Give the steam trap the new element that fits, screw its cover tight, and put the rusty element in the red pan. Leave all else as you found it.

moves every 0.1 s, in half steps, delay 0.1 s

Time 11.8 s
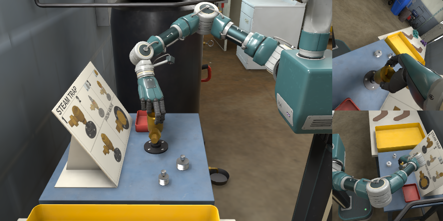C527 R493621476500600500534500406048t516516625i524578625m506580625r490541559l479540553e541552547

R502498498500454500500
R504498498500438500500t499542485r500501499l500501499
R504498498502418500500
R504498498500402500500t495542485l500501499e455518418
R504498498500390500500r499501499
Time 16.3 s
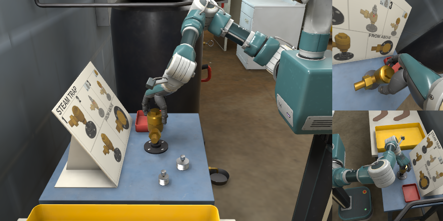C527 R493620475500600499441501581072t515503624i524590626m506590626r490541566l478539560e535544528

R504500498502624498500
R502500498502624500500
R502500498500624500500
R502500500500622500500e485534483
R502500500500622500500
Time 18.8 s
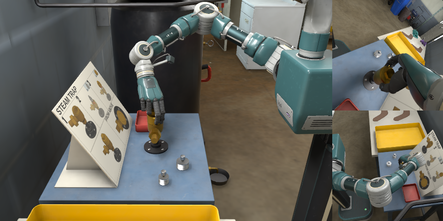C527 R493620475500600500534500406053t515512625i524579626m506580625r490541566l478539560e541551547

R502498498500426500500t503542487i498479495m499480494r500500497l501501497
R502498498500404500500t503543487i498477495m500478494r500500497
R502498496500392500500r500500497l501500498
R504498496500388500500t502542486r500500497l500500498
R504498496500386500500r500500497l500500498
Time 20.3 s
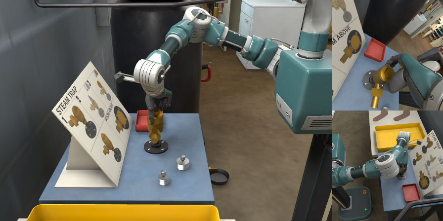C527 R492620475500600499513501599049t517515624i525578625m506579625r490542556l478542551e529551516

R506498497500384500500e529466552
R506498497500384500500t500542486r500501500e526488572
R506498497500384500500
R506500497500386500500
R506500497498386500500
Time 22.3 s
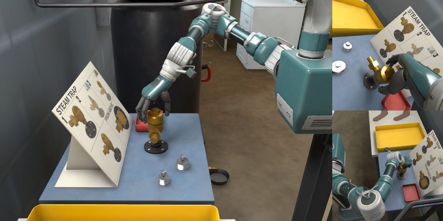C527 R493620475500600500412500453074t515503624i524591625m506593626r490541562l478540555e550553560

R504500498502544500500t500501500r500500502
R502498498502576500500m500499500r500500502l500500501e472472452
R502498496502600500500l500501501
R502498496502616500500
R500498498502622502500l500501501e449470396
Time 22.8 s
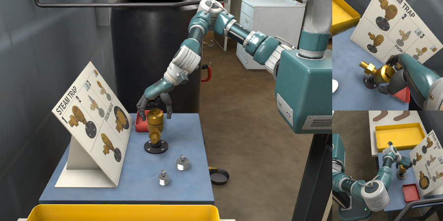C527 R493620475501600500400501508071t515504625i524590625m506590625r490540566l479538558e545549551

R500498498502624502500
R502498498502624502500l500500501
R502498498502624500500e462506405
R502498500502624498500
R502498498502624498500e477504418
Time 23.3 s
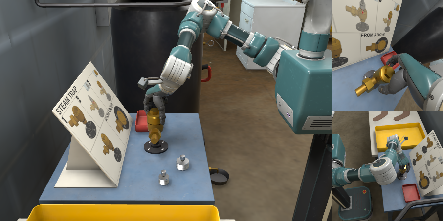C527 R492620475500600499458500591071t515504625i524590625m506590625r490540566l479539559e534545527

R504500498502624500500
R502498498502624502500e484518449
R504500500500624500500
R502498498500622500500
R502500498500622500500
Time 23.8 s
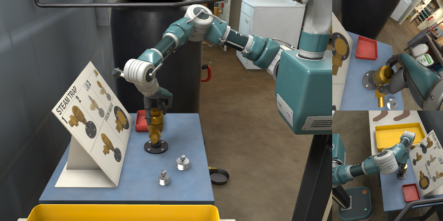C527 R493620475500600500559500580071t515504625i524590625m506590625r490540566l479539560e529549513

R502500498500622500500
R502500500500624500500
R502500500500624500500
R502498500500622502500
R504498500500622502500
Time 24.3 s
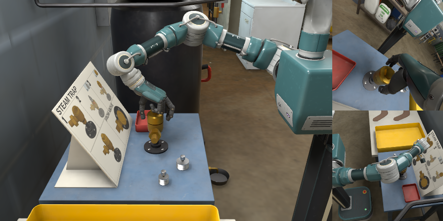C527 R493620475500600501599500487071t515504625i524590625m506590625r490540566l479539560e528555521

R504498500498622502500t500504500i500496500m500496500e540480593
R502500500498618502500i500495500m500495500
R502498498498604502500t500504500i500495500m500495500e548490586
R502498498498578502500t500504500i500495500m500495500
R502498498498548502500t500504500i500495500m500495500
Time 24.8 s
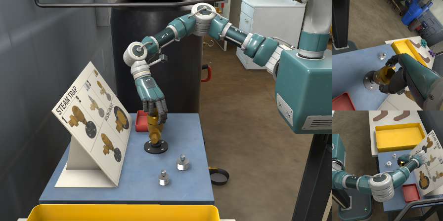C527 R493620475501600500546500411062t515508625i524584625m506585625r490540566l479539560e538551542

R502500498500522502500t500504500i500495500m500495500
Rt500504500i500495500m500495500
Rt500504500i500495500m500498500
Ri499498500m500498500
Rt501521497i499491498m500490497r500500498l500501498
Rt503536492i498483497m500482495r500500497l501500497
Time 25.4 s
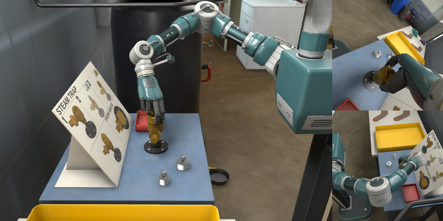C527 R493620475500600500532500405053t515512625i524579626m506580626r490540566l479539559e541551547

Rt504542487i498479495m500479493l501500497
R504498498500488500500r500500497l501501498
R504498498500472500500t504542486i498476495m499477493r500500497l501500498
R504498498500444500500l500500498
R504498498500418500500r500500497l500500498
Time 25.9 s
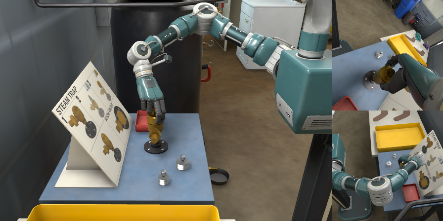C527 R493620476500600500543500410049t515514624i524578625m506579625r491540562l479540555e540552546

R504498496500398500500
R504498498500390500500r500500497l500501498
R502498498500388500500
R502498498502386500500e468508410
R502498498502386500500t504543486m500479493r499501499l500501499
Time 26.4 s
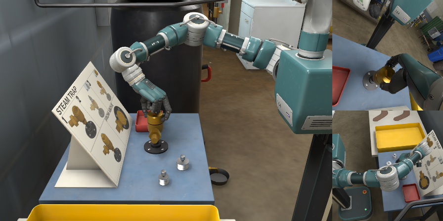C527 R492620476500600499597500477049t515514624i524578625m505578625r491540558l479541552e530558529

R504498498502386500500
R504498498502386500500
R502498498502386500500t503543486r500501499l500501499e501482464
R502498498500386500500
R502498498500386500500
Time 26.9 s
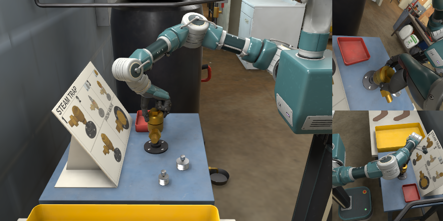C527 R492620476500600499574500568049t516514624i524578625m506578625r490541557l478542551e527556515

R502498498500386500500t502543486r500502499
R502498496500386502500e519458516
R504498496500386502500e530442524
R504498498500386502500
R504498498500386500500
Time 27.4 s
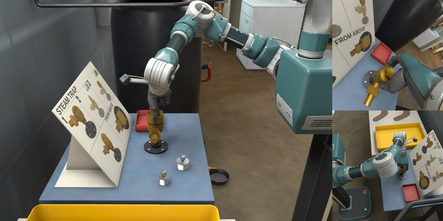C527 R492620476500600499495501600049t516514624i524578625m506578625r490543556l478542551e531547518

R504498498500384500500
R504498496500384500500
R506498496498386500500
R506500496498386500500
R506500497498386500500
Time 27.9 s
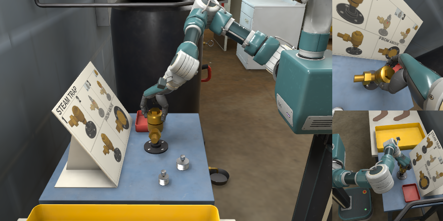C527 R492620475501600500410500543049t516514624i524578625m506578625r490543556l478542551e539544536

R506500497498388500500
R506500497498394500500t501537490i498480496m500482495
R506498497498414500500t500516498i499492499m500492499e535528559
R506498497498440500500t500499500i500501500m499500500
R506500497498468500500m500501500
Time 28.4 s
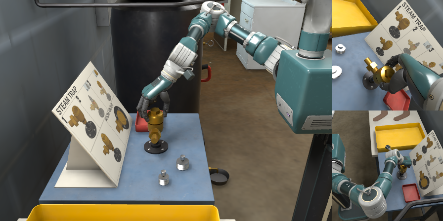C527 R492620475500600501408500461050t516513624i524579625m506579626r490543556l478542551e549551557

Rt500499500i500501500m500501500
Rt500498500i500501500m500501500
Rt500496500i500503500m500503500
Rt499492500i500509500m501510500r500499502l500500503
R502498496498498500500t499492500i499512500m501514499r500498506l501498505
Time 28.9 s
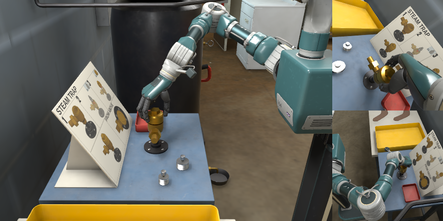C527 R493620475500600501412500453059t516509624i524583626m505583626r490543556l478542551e550552559

Rt499495500i499507500m501508499r500498504l501497506
R502498498500506500500i499500500m500500499r500499506l500499503
R502500500500522500500m500496500r500499505l500500502
R504500498502546500500t500501500i500498500l500500502
R502500498502574500500t500501500e474472452
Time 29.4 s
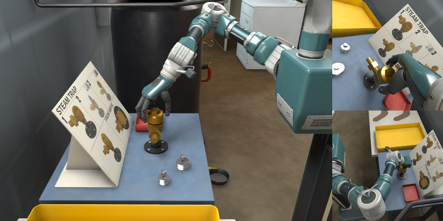C527 R492620475500600500408500461072t515503624i523590626m506590625r490540564l478540557e550552559

R502498496502598500500r500500501
R502498496502610500500l500500501
R502498498502616500500e451470400
R500498498502618502500
R500498500502618502500l501499501
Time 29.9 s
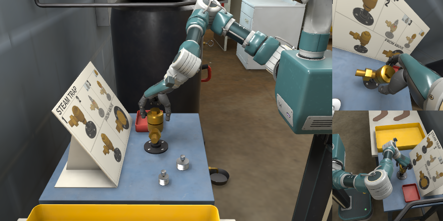C527 R493620475501600499411501545071t515504624i524590626m506590625r490540566l478540559e541545542

R502500498502618500500
R502500500502618500500e467512417
R504498498502618500500
R504498498502618500500
R504500498500616498500
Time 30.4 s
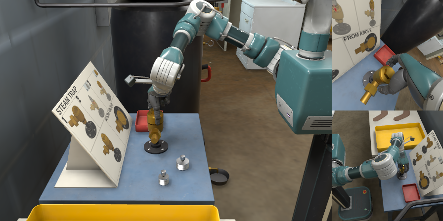C527 R492620475499600499480500598071t515504624i524590626m506590625r490540566l479539560e532546520

R502500498500616500500
R502500498500616500500e484530479
R502500498502616500500
R502498500500616500500
R502500500500616500500
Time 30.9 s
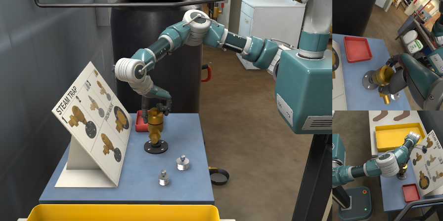C527 R493620475500600500579500561071t515504624i524590626m506590625r490540566l479539560e528553514

R502498500500616500500
R502500500500616500500e511506555
R502498500500616502500
R502498500500614502500t500505500i500496500m500495500
R502498498500610502500
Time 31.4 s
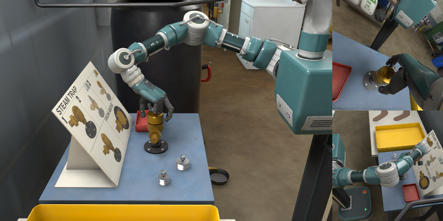C527 R492620475500600501594500466071t515504624i524590626m506590625r490540566l479539560e529556525

R502500498498596502500t500505500i500496500m500495500
R504500498498572502500t500504500i500496500m500495500
R504498498498544502500t500504500i500496500m500495500
Rt500504500i500496500m500495500e509492513
Rt500504500i500495500m500495500
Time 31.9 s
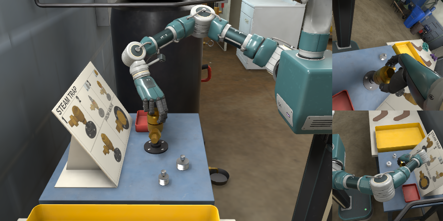C527 R493620475500600500556500417056t515511624i524583626m506581625r490540566l479539560e537553541

R502500498500500500500t500499500i500495500m501500500
R502500500i500495500m500501500
Rt500507499i500498499m500496499l500500499
Rt501524496i499490498m499488497r500500498l500500498
R502500500500498502500t503538490i498481496m499481494r500500497l500500497
R502498498500486500500t504542488i498478496m500479494r500500497
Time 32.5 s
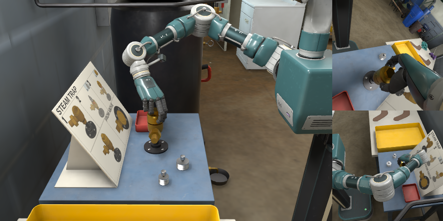C527 R492620475500600500555500417051t515514624i524579625m506580625r490540565l479539559e537552542

R502498498500468500500t504542487i498476495m500477493r500500497l501501497
R502498498500440500500r500500497
R502498498500412502500r500500497l501501498
R502498498500394500500r500500497l500500498
R502498498502386500500e466512411
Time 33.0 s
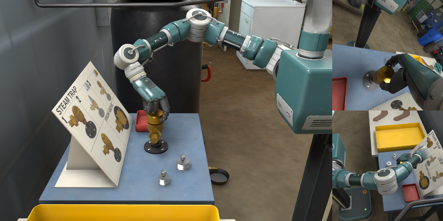C527 R492620476499600499587500451049t516514624i524578625m506579625r491540560l479540555e533555534

R502498498502384500500r500501497l500500498
R502498498502384500500
R502498498500384500500e491492443
R502498498500382500500t502542486r499501499l500501499
R502498498502382500500
